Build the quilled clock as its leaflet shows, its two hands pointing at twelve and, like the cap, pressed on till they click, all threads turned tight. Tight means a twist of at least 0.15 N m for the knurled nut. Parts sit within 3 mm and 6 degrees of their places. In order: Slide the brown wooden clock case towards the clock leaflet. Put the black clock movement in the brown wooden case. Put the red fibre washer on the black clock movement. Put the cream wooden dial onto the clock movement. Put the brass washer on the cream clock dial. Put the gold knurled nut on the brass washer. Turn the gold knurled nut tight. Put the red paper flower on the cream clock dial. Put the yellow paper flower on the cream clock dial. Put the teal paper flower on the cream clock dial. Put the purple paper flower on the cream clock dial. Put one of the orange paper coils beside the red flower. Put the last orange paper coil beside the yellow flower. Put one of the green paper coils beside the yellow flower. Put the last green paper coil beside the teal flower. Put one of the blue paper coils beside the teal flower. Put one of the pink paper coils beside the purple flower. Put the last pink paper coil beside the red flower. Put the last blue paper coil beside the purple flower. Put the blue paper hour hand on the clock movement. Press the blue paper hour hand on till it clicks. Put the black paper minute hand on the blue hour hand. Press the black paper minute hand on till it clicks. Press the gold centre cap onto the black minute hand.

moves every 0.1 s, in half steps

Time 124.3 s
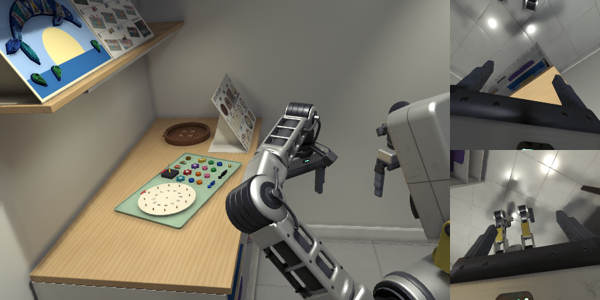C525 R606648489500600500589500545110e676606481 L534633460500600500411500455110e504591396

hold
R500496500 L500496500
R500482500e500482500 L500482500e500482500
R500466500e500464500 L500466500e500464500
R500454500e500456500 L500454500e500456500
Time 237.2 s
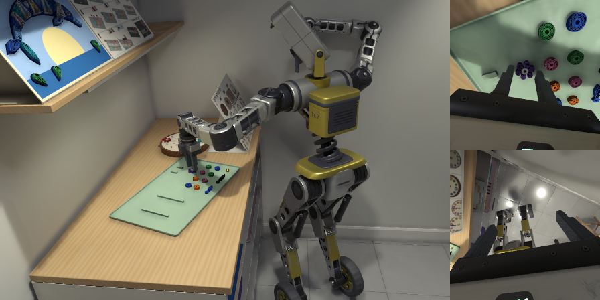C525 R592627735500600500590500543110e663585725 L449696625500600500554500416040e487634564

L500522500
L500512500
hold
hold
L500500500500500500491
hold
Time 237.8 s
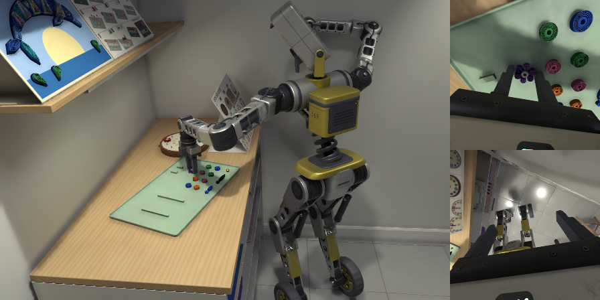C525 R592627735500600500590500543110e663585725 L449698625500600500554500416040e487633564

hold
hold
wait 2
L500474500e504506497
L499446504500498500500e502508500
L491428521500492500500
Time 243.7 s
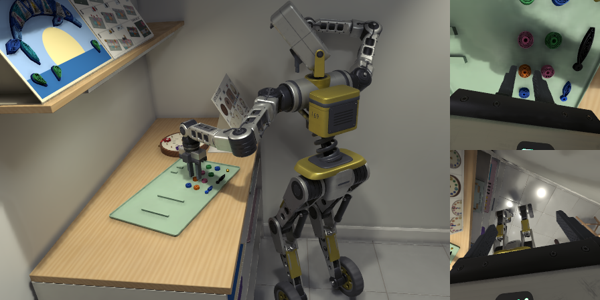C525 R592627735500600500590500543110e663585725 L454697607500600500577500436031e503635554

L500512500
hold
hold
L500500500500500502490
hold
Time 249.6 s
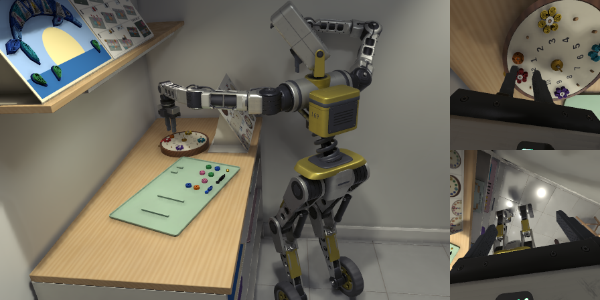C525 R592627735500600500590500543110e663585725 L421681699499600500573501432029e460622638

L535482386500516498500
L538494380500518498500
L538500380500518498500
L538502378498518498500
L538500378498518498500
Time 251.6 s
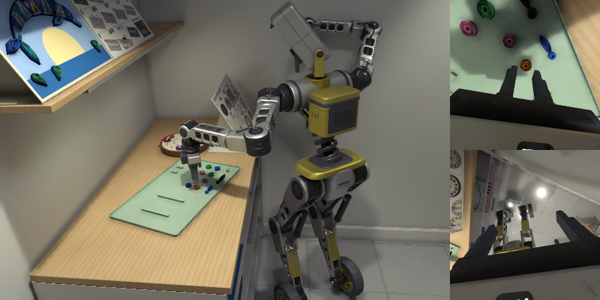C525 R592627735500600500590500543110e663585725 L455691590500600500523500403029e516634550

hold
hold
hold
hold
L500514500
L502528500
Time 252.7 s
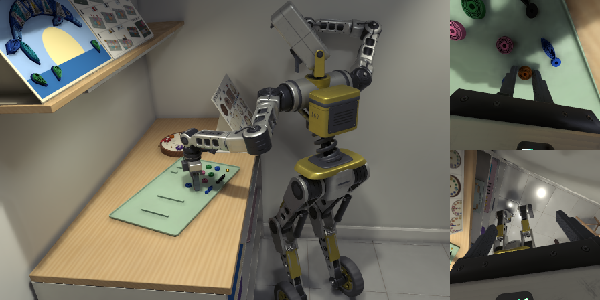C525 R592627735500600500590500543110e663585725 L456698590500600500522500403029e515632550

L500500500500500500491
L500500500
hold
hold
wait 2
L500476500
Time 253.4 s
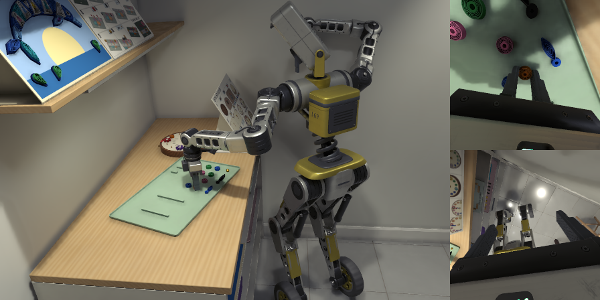C525 R592627735500600500590500543110e663585725 L456698590500600500522500403023e515632550

L501450504
L497432519e488480502
L491424540e469484508
L484438573e440486518
L478458600e414490532
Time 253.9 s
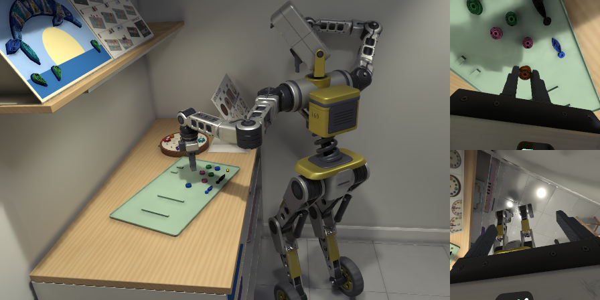C525 R592627735500600500590500543110e663585725 L453680602499600500522500403023e509627552

L474480615e398496549
L474492617e401500556
L474498617e402500568
L472500617
L474502619500500500500
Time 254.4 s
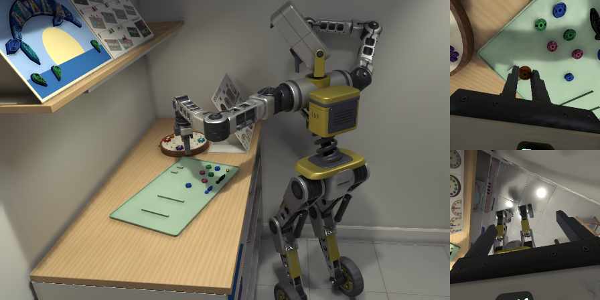C525 R592627735500600500590500543110e663585725 L445678634500600500522500403023e482626568

L474500619
L474500617
L474500617
L474500617
L472500617
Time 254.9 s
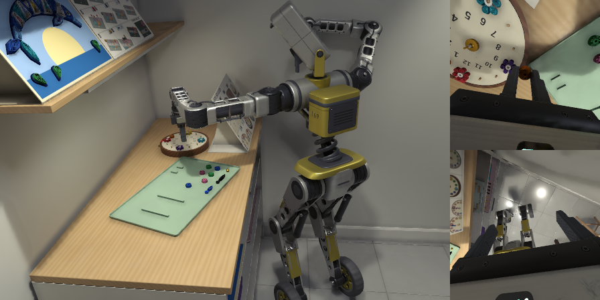C525 R592627735500600500590500543110e663585725 L438679667501600499523499403023e463624596

L472500617
Re500502500 L474500617e482494616
L474500615
L471500613
L474512603
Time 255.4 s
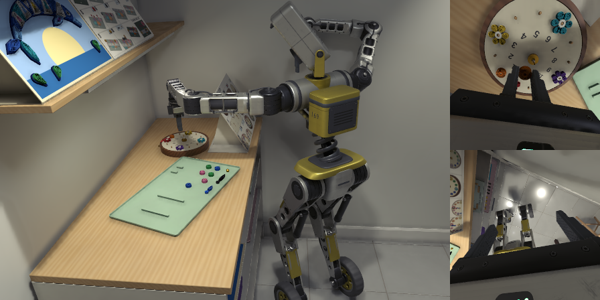C525 R592627735500600500590500543110e663585725 L431679699501600499523499403023e459624629

L478520588
L483528567
L486536544
L491536521
L495530507
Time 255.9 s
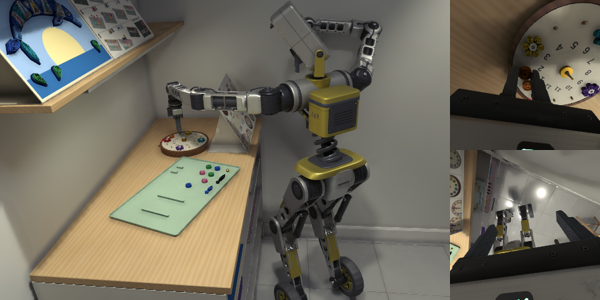C525 R592627735500600500590500543110e663585725 L428688712500600500523500403023e464627650

hold
L500504498
hold
hold
hold
L500502500
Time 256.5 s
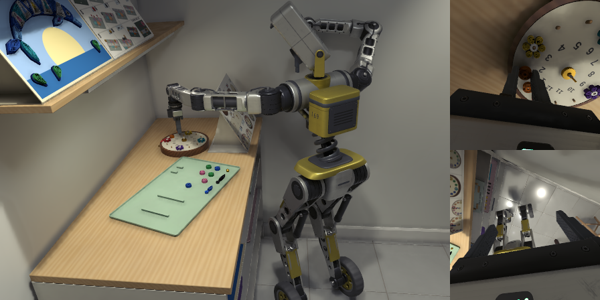C525 R592627735500600500590500543110e663585725 L427689712500600500522500403023e464628650

L500504500
L500506500
L500510500
L500512500
L500512500
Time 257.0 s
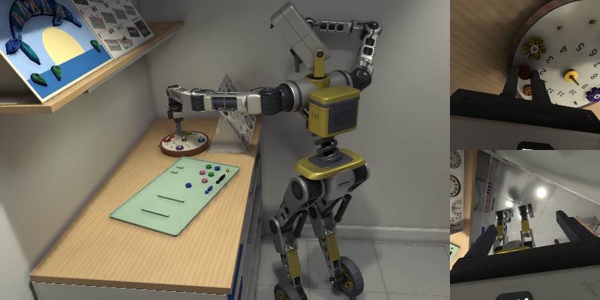C525 R592627735500600500590500543110e663585725 L427691712500600500522500403023e464629650

L500510500
hold
hold
hold
L498502500500500500506
hold
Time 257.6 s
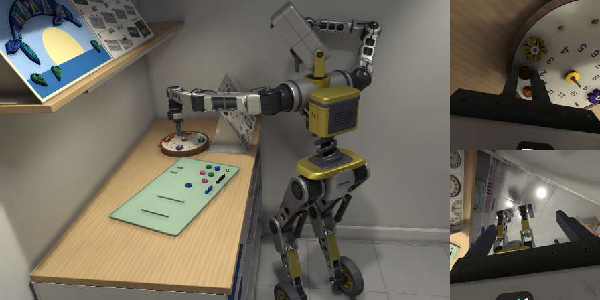C525 R592627735500600500590500543110e663585725 L427692712500600500522500403027e464630651

L500500500
hold
hold
hold
L500476498
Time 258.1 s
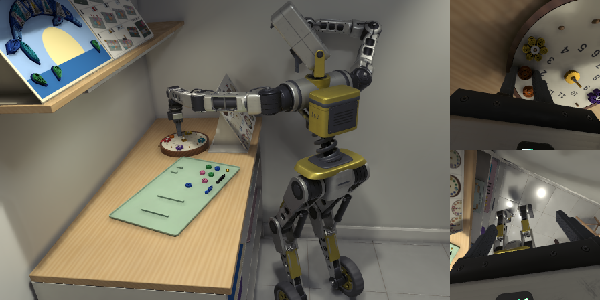C525 R592627735500600500590500543110e663585725 L427692712500600500522500403029e464630651

L503452494
L515442466
L529446433
L537464406
L545482391
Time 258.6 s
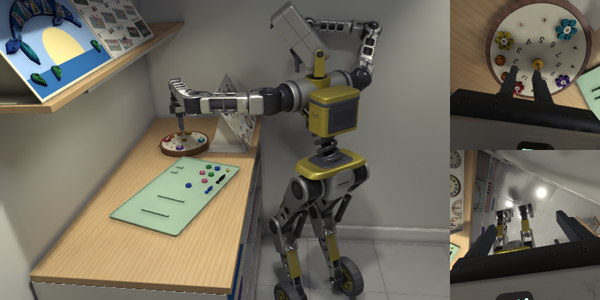C525 R592627735500600500590500543110e663585725 L434679696499600500522500403029e459624632

L549494384
L551500384
L551502384
L550500382
L550500382
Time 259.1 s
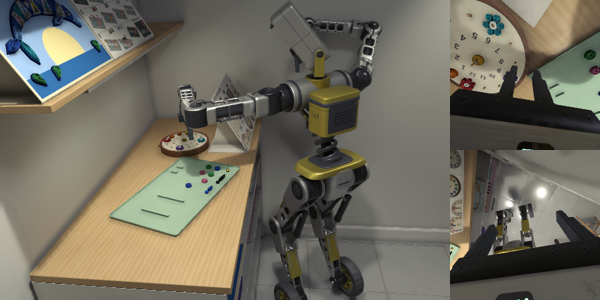C525 R592627735500600500590500543110e663585725 L448678664499600500522501403029e463625597

L551502384e553504388
Re500504500 L551502384e566510392
L549500384e578510396
L549502384e591506401
L549508386e602504409
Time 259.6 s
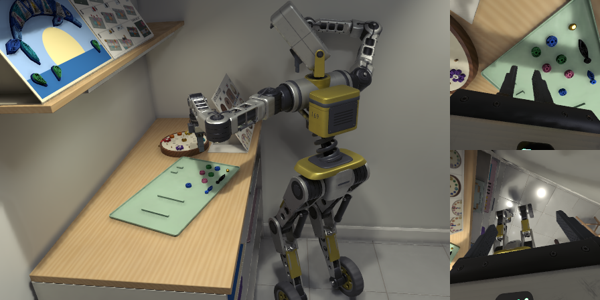C525 R592627735500600500590500543110e663585725 L461679632499600500522500403029e483626567

L544518397e606502421
L538530412e599500440
Re500502500 L527542436e573504462
L519548459
L509542479
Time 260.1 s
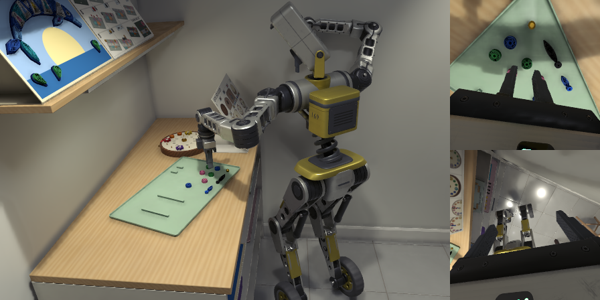C525 R592627735500600500590500543110e663585725 L470689614500600500522500403029e506627553

L503532492
L500518498
hold
hold
hold
L502514500
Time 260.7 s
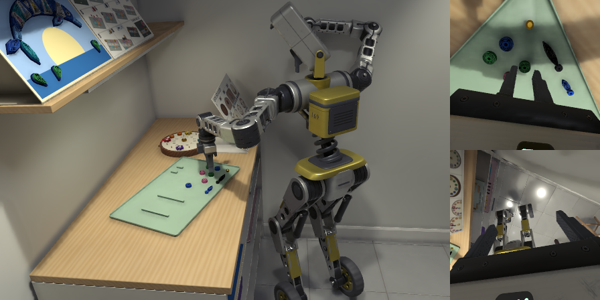C525 R592627735500600500590500543110e663586725 L470692614500600500522500403029e506627552

L502528502e496510503
L500530502
L498522500
L500512500
hold
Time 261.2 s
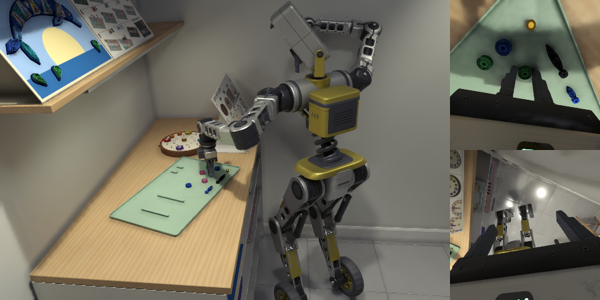C525 R592627735500600500590500543110e663585725 L470698614500600500522500403029e505628553

hold
L500500500500500500491
hold
hold
hold
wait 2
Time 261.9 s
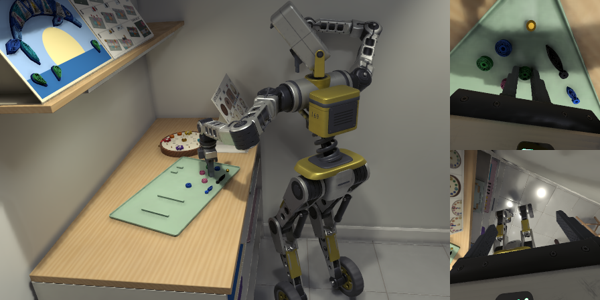C525 R592627735500600500590500543110e663585725 L470698614500600500522500403023e505628553

L498476498
L496450501
L484432516e485500506
L468426535
L456438563
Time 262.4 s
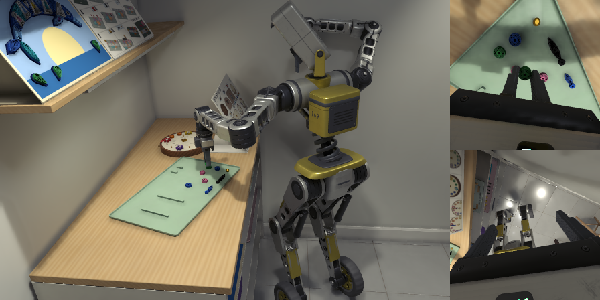C525 R592627735500600500590500543110e663585725 L466684617500600500522500403023e501627555

L452458589
L452478608e392498578
L453492612e400500591
L457498615e412496595
L464500616
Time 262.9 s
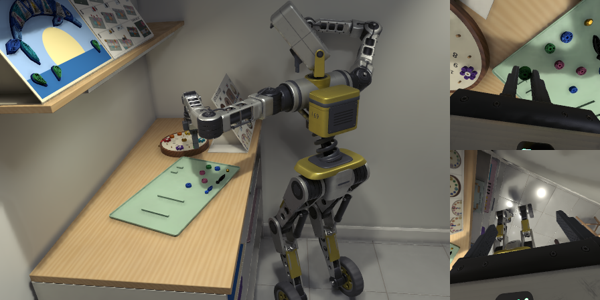C525 R592627735500600500590500543110e663585725 L453678646501600499522499403023e474626577

L472502617
L478502618
L482500620
L488500621
L494502620
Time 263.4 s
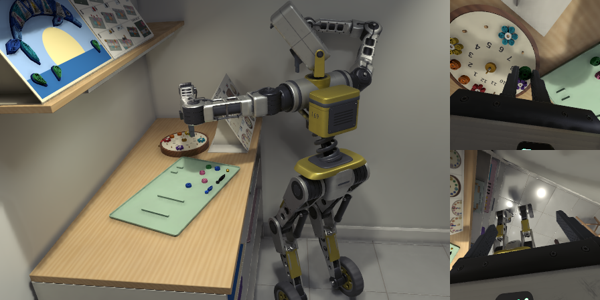C525 R592627735500600500590500543110e663585725 L447678679501600499522499403023e460625608

Re500500500 L498506615e489494613
L500512605e498496603
L503518593e506500588
L503530568
L504538546
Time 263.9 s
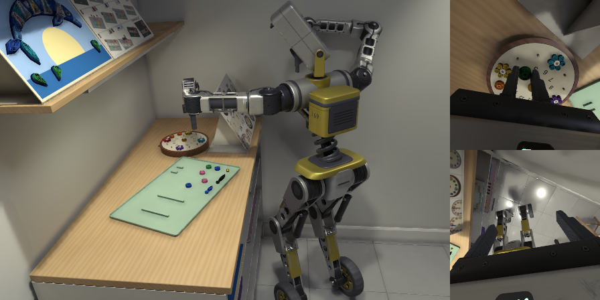C525 R592627735500600500590500543110e663585725 L448682705500600499523499403023e459625635

L503538524
L503528510
L502516500
hold
hold
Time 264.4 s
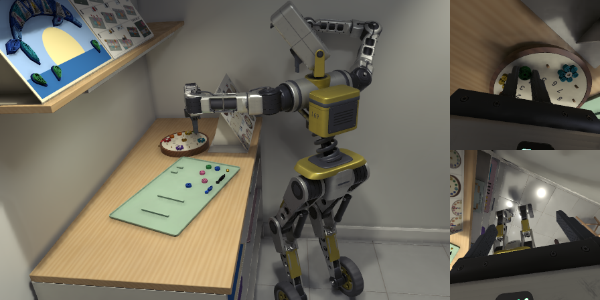C525 R592627735500600500590500543110e663585725 L449689709500600500522500403023e460627638

hold
L500500500
L500502500
L500506502
L500510502
L500510500
L500512498
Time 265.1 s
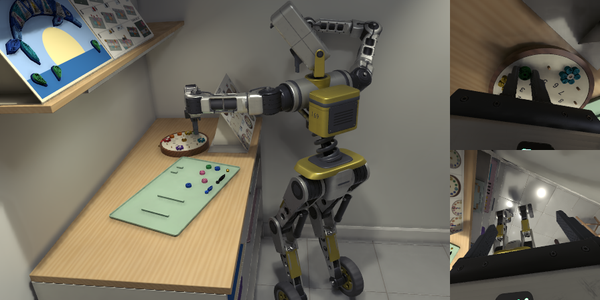C525 R592627735500600500590500543110e663585725 L449691709500600500522500403023e460627638

L500512500
L500508500
hold
hold
L500502500500500500510
L500502500500500500506
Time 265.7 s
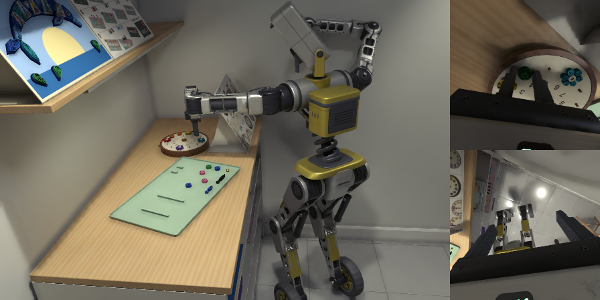C525 R592627735500600500590500543110e663585725 L449692709500600500522500403031e460628638

hold
hold
L500498500
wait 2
L498474498
L495450491500498500500
L490442459
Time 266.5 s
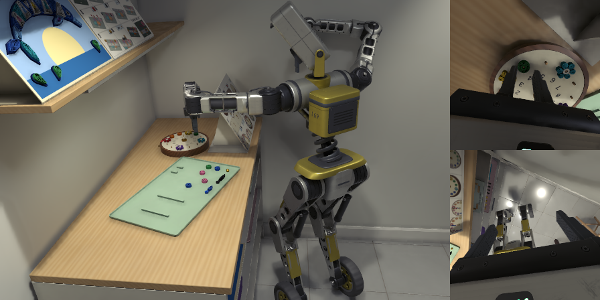C525 R592627735500600500590500543110e663585725 L448685707500600500523500403029e460626637

L487448423500496500500
L489466394500494500500
L493484380
L501494375500496498500
L510498371500494498500
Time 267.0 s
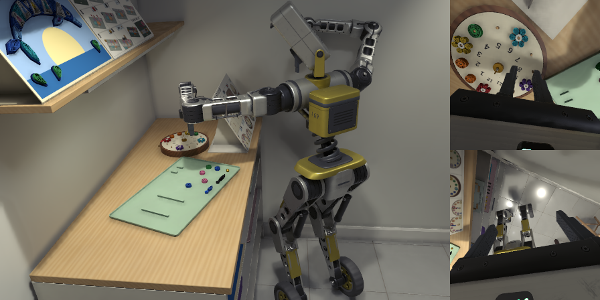C525 R592627735500600500590500543110e663585725 L447678676500600501527501404029e460624608

L521502372498494500500
L531502375498494500500
Re498500500 L540502379498494498500e559508387
L547506384500496498500e570512393
L550520396500496498500e576508405
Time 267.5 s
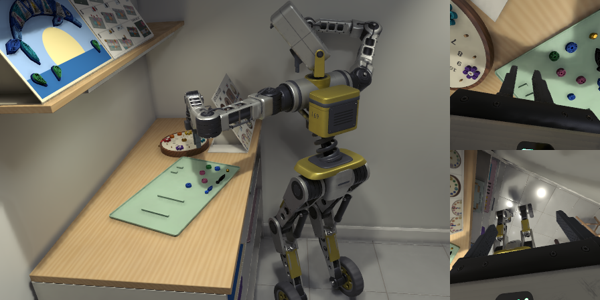C525 R592627735500600500590500543110e663585725 L457679643499600501532501405029e474626576

L548532413498496498500e570502426
L540542438498496498500e557500446
L533548461
L522542481500498500500
L513532494500498500500
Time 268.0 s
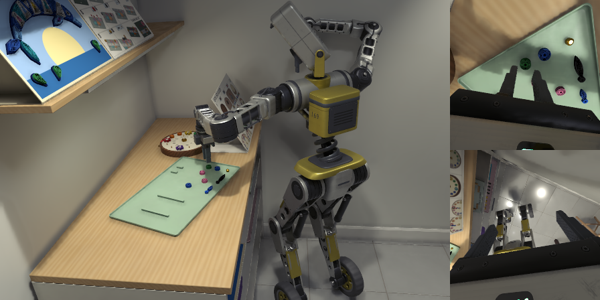C525 R592627735500600500590500543110e663585725 L466690631500600500535500406029e488626563

L506518499
hold
L500500500
hold
L500502500
L498516502
L498528502
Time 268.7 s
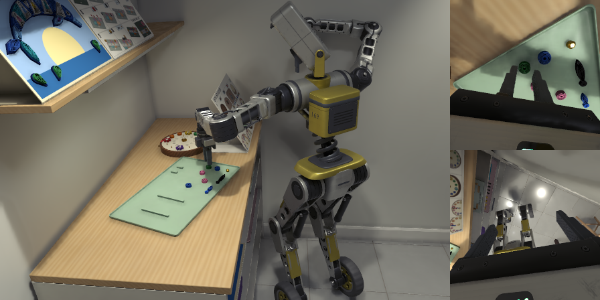C525 R592627735500600500590500543110e663585725 L467693631500600500535500406029e487625563

L500528502
L500522500
L500512500
hold
hold
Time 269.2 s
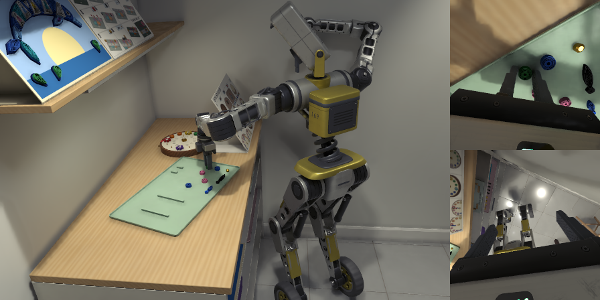C525 R592627735500600500590500543110e663585725 L467698631500600500535500406029e486625564

L500500500500500500491
hold
hold
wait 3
L498476498e507508495
L492450501500498500500e509506491
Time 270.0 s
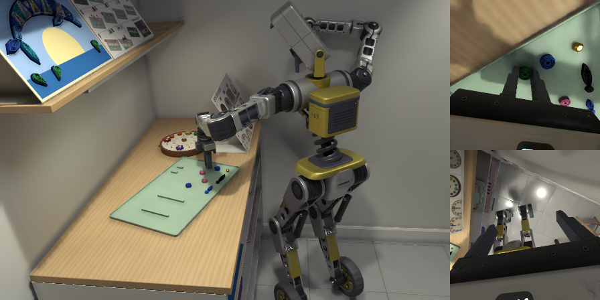C525 R592627735500600500590500543110e663585725 L466696631500600500535500406023e487625564

L474432514500494500500e491508507
L452428531500490500500
L438440559500486500500
L435458586500484500500
L444478605500484500500
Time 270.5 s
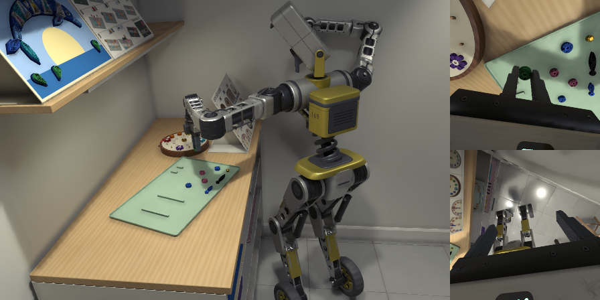C525 R592627735500600500590500543110e663585725 L453680643500600500545500411023e475626575

L455492613500482500500
L470498619500482500500
L485500623500484502500
L503502623500484502500
Re498500500 L517506619500484502500e477494610
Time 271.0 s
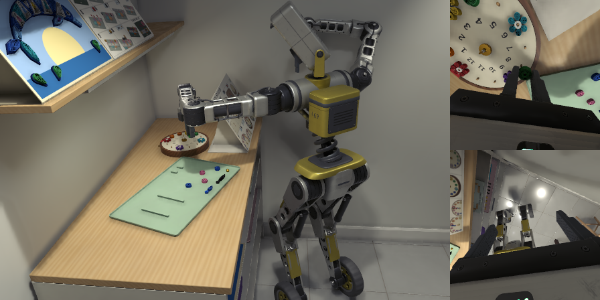C525 R592627735500600500590500543110e663585725 L447678676501600500559499419023e460625605

L525512608500484502500
L529518593502486502500
L530532569502490500500
L525538547502492500500
L517534524
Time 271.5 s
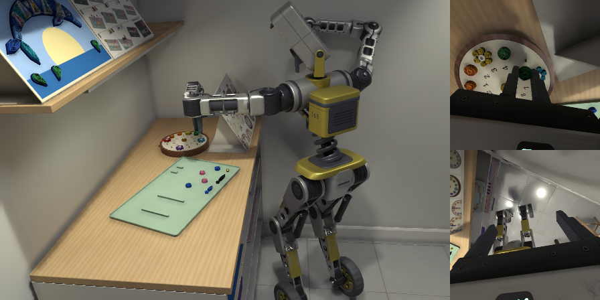C525 R592627735500600500590500543110e663585725 L454685699500600500568500426023e458625627

L511528509500498502500
L504516501
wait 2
L500500500
hold
L500504502
